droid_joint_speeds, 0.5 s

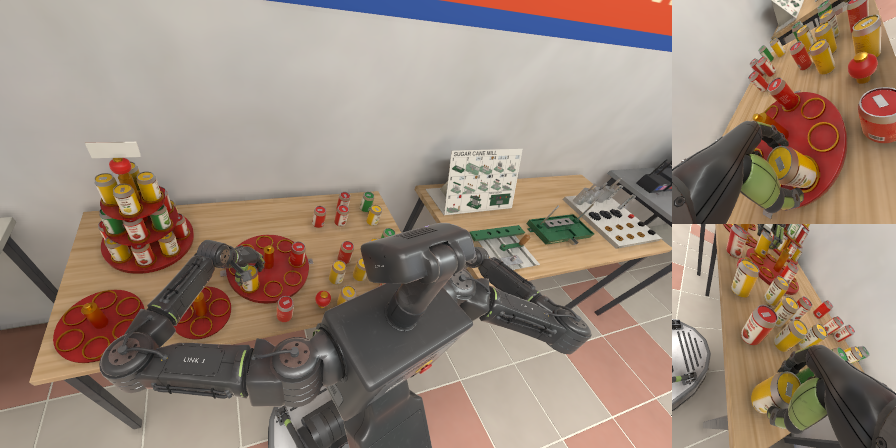R joints 97 138 -111 138 98 -52 -42, 188 -383 68, 1 0 -100, 82 57 1, 46, tips 15 16 124, 24 76 126, 7 77 125, -10 41 58, -22 41 52. L joints 73 59 -79 109 93 -54 -21, 446 171 83, -1 0 -100, -41 91 1, 62, tips 15 -8 124, 24 -85 125, 6 -85 125, -10 -40 62, -22 -40 56. Torso joints 360. Base. Camera -124 352 972, 53 -46 -71, -50 -85 17

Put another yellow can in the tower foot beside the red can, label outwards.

[0.00, 0.00, 0.00, 0.00, 0.00, 0.00, 0.00, 0.68, 0.000, 0.000, 0.000, 0.000, 0.000, 0.000, 0.000, 0.000, 0.000, 0.000, 0.000, 0.000, 0.000, 0.000, 0.000, 0.03, 0.00, 0.02, 0.01, 0.02, -0.04, 0.02, 0.34, 0.000, 0.000, 0.000, 0.000, 0.000, 0.000, 0.000, 0.000, 0.000, 0.000, 0.001, 0.003, 0.000, 0.003, 0.005, 0.000, 0.000, 0.000, 0.000]
